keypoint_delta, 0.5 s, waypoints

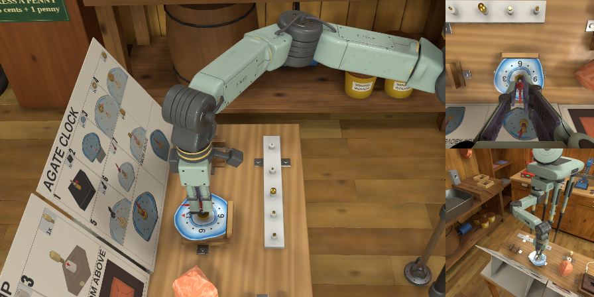R -84 811 614, 0 100 0, -5 0 -100, 11. Camera 899, -4 73 68, 100 5 0

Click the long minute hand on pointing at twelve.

R500511501500501495500501504
